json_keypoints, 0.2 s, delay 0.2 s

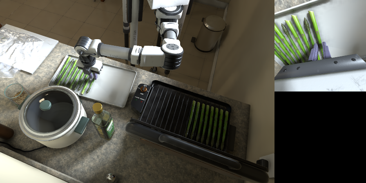R 430 -448 944, 0 -1 -100, 50 87 -1, 16. Base. Camera 1008 -377 1756, -47 14 -87, 24 97 3
{"arm": {"points": [429.7, -447.2, 1063.7, 420.9, -463.6, 943.8, 438.9, -432.4, 943.6]}, "base": [0.0, 0.0, 0.000]}

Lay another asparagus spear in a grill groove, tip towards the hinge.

{"arm": {"points": [428.5, -446.6, 1051.8, 419.6, -462.9, 931.9, 437.8, -431.8, 931.7]}, "base": [-0.2, 0.0, 0.000]}
